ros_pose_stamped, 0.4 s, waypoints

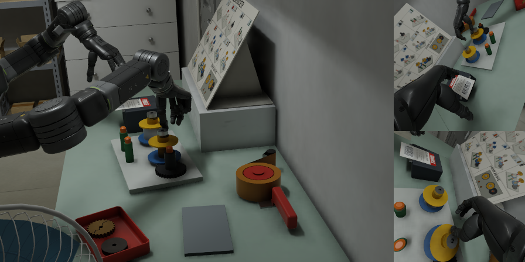R 613 -79 965, 0 0 -100, 61 80 -1, 35, tips 19 24 124, 24 74 126, 7 74 125, -10 40 66, -22 39 60. L 455 197 1018, 0 0 -100, -81 58 0, 96, tips 15 13 123, 21 -106 124, 4 -106 126, -12 -107 122, -28 -104 102. Base. Camera 441 -1450 1537, 16 90 -40, 98 -19 -4
right_pose: {position: {x: 0.6126, y: -0.0795, z: 0.9652}, orientation: {x: -0.320, y: -0.947, z: 0.002, w: 0.002}}
right_gripper: {position: 0.0348}
right_thumb: {thumb_x: 0.0185, thumb_y: 0.0241, thumb_z: 0.1237}
right_index: {index_x: 0.0239, index_y: 0.0740, index_z: 0.1258}
right_middle: {middle_x: 0.0065, middle_y: 0.0739, middle_z: 0.1255}
right_ring: {ring_x: -0.0100, ring_y: 0.0405, ring_z: 0.0656}
right_little: {little_x: -0.0216, little_y: 0.0386, little_z: 0.0599}
left_pose: {position: {x: 0.4547, y: 0.1971, z: 1.0178}, orientation: {x: 0.458, y: -0.889, z: 0.001, w: 0.003}}
left_gripper: {position: 0.0960}
left_thumb: {thumb_x: 0.0146, thumb_y: 0.0129, thumb_z: 0.1228}
left_index: {index_x: 0.0213, index_y: -0.1059, index_z: 0.1241}
left_middle: {middle_x: 0.0038, middle_y: -0.1059, middle_z: 0.1257}
left_ring: {ring_x: -0.0122, ring_y: -0.1072, ring_z: 0.1219}
left_little: {little_x: -0.0282, little_y: -0.1039, little_z: 0.1025}
base: {forward: 0.0000, left: 0.0000, turn_left: 0.000}

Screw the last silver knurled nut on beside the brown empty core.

right_pose: {position: {x: 0.6040, y: -0.1186, z: 0.9654}, orientation: {x: -0.318, y: -0.948, z: 0.000, w: 0.001}}
right_gripper: {position: 0.0373}
right_thumb: {thumb_x: 0.0140, thumb_y: 0.0208, thumb_z: 0.1245}
right_little: {little_x: -0.0214, little_y: 0.0386, little_z: 0.0600}
left_pose: {position: {x: 0.4540, y: 0.1955, z: 1.0185}, orientation: {x: 0.458, y: -0.889, z: 0.001, w: 0.003}}
left_thumb: {thumb_x: 0.0146, thumb_y: 0.0129, thumb_z: 0.1230}
left_index: {index_x: 0.0212, index_y: -0.1059, index_z: 0.1242}
left_middle: {middle_x: 0.0038, middle_y: -0.1056, middle_z: 0.1257}
left_ring: {ring_x: -0.0121, ring_y: -0.1072, ring_z: 0.1219}
left_little: {little_x: -0.0281, little_y: -0.1041, little_z: 0.1025}
base: {forward: 0.0002, left: -0.0001, turn_left: -0.001}
